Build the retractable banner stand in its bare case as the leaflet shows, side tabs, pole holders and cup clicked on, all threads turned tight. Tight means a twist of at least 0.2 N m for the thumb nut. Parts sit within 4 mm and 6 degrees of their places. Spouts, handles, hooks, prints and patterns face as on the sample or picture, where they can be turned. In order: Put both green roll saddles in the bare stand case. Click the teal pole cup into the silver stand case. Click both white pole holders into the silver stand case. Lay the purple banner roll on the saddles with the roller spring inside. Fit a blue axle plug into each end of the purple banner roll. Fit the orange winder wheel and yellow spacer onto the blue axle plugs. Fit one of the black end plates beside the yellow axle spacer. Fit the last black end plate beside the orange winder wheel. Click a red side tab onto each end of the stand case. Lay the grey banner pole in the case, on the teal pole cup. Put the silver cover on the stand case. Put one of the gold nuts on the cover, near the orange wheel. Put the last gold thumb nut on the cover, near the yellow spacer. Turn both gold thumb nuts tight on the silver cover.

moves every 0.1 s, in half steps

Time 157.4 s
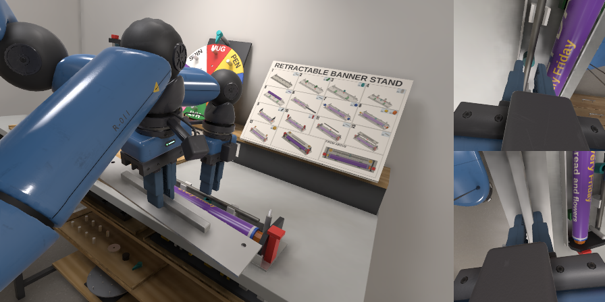C519 R475558345506598520557480579013e448538267 L494570385500600500443500418019e420510354

R510498523500504500500 L477440492
R518500544498500501500 L449454499
R527504560498496501500 L423470511502500499500
R529508551496488498500 L420458530507500492500
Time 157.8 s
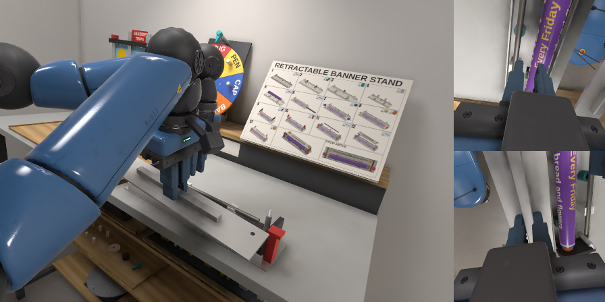C519 R479559354505598519557482580013e451538276 L484561385501600501443501418019e412518352

R526512538491484494500 L430440540512500486500
R532512549488496497500 L431438522513500480500
R540510570487510502500 L427448493513500478500
R543504583488518507500 L423478471510500483500
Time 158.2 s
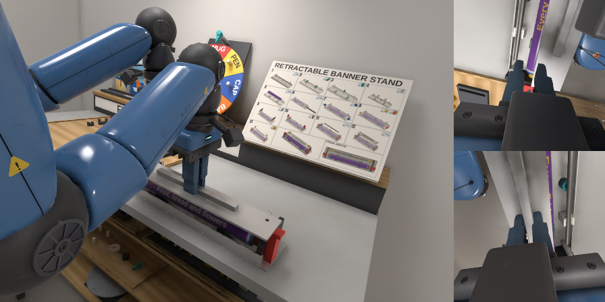C519 R488563368505600509556490582013e457535291 L466548388518598511444519419019e397528349

R538500587489520508500 L422512463504500492500
R524496572490510507500 L429546476498500504500
R510494547492498506500 L438566491491500514500
R501496524495492504500 L456560501490500517500
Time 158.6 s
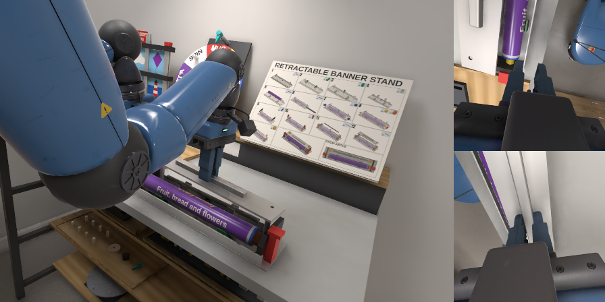C519 R493562382499600501560500580013e465527309 L452559384513599508444514419019e382534342

R499496508498490501500 L475542504492500513500
R498498501 L488522501
hold
hold
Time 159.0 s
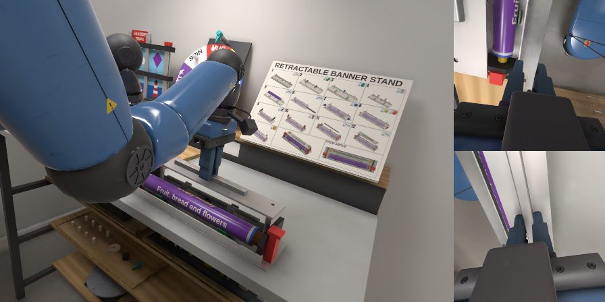C519 R492563383499600501558500582013e465526311 L449563385509599506443510418019e381535342

hold
R499504498
R498510497500498500500
R498508497
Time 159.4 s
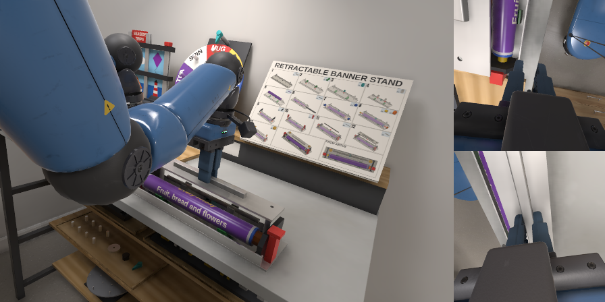C519 R492564382499600501557500582013e465527310 L449563385509599506443510418019e381535342

hold
hold
hold
R498498501499502498500
R498500501
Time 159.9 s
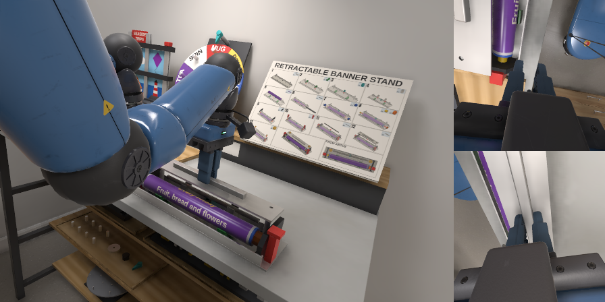C519 R492564382500600500558500582013e465527310 L449563385509599506443510418019e381535342

R498504501
R500508500
R500508500
R499508498
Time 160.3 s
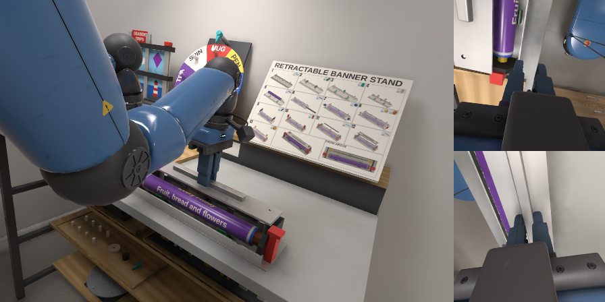C519 R492566383500600500557500582013e464527310 L449563385509599506443510418019e381535342

R499510498
R500510500
R500508500
R500504500
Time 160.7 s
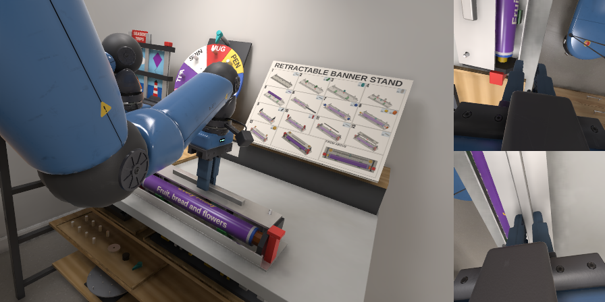C519 R492569383500600500558500582013e464527310 L449563385509599506443510418019e381535342

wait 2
R499502498501500502510
R500500500500500500509
R500498500
hold
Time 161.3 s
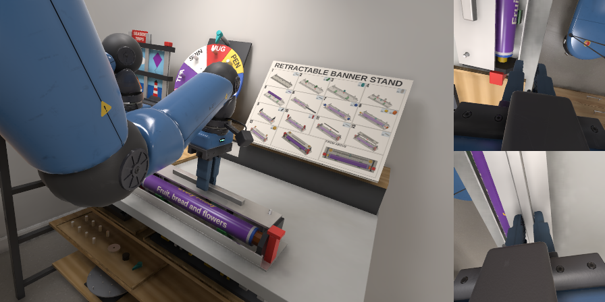C519 R492569383500600500557500582023e464527310 L449563385509599506443510418019e381535342

R500496500
R500480500 L498498501
R498464504499504498520 L499498506498498501523
R494472515500516500500 L501498524498490501500
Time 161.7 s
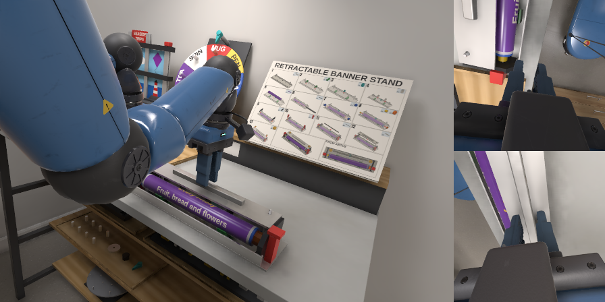C519 R492564383501600499558500581022e464526311 L449563385508599505443509418019e382534343

R490490527500526500500 L502500546498482501500
R488500534500532500500 L502500559497478502500
R486500538500536500500 L501500564497476502500
R486498538500536500500 L503500563497476502500
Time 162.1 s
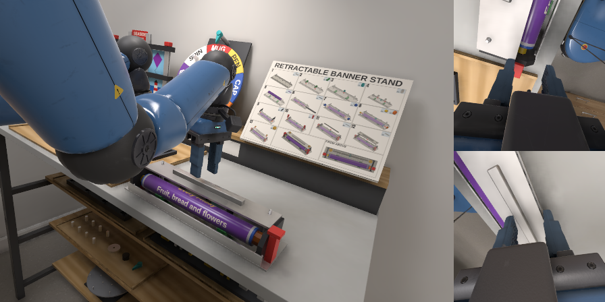C519 R489563390500600499576500565042e465523317 L450563397506600504457507410042e386532349

R488498537500536500500 L501500562497476502500
R486500535502536499500 L501500562500476503500
R485500536502536499500 L501500562500476503500
R485498536501536502500 L501498562498476501500
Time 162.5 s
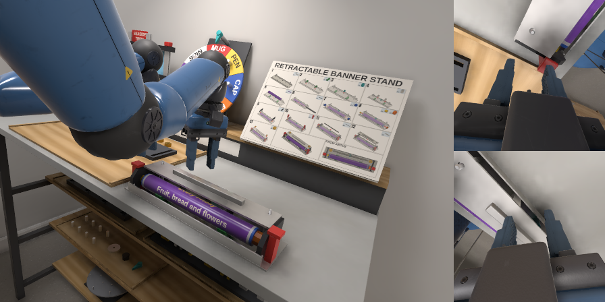C519 R487564398501600499591499542042e464519323 L451563411503600503474504403042e392527358

R486498538501536502500 L501498562497476502500
R486500538500536500500 L501500562497476502500
R488500537500536500500 L501500562498476501500
R488498534502534499500 L502500559498478501500
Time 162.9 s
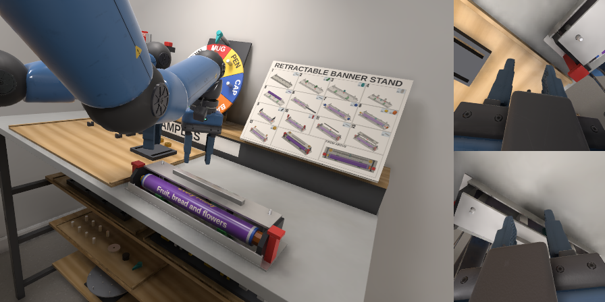C519 R484564407500600499599500515042e464513330 L451563425501600501493501400042e396521368

R487498530502532499500 L501500552498480501500
R490498523500524500500 L500498540498484501500
R494498515501516502500 L500498527498490501500
R498498507
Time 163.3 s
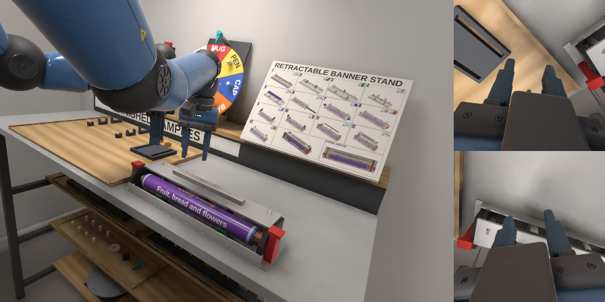C519 R482563412500600499600500495042e464508335 L451563435500600499505499400042e400514375

R500500503500502500500
hold
R499498498 L500498500
B500501500
